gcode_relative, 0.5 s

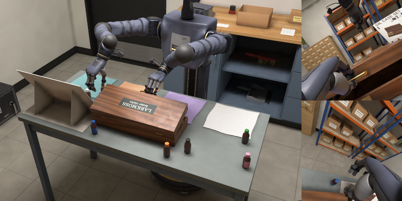R 674 -128 1077, 0 0 -100, 98 -17 0, 40, tips 15 19 124, 24 74 125, 6 75 125, -10 40 66, -21 39 59. L 417 -21 946, 57 -8 -82, -82 -13 -55, 2, tips 15 -37 124, 21 -54 125, 4 -53 124, -13 -53 121, -27 -54 109. Base. Camera 1612 860 1885, -67 -49 -56, -58 82 -1

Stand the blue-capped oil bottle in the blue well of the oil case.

T1 G91 G1 X29.4 Y-1.8 Z-78.8 A-0.1 B0.4 C0.0 S39.9
T2 G91 G1 X-2.2 Y-0.2 Z-4.9 A0.1 B-0.5 C0.4 S0.0
T2 M100 (little) -1.2 -0.1 0.3
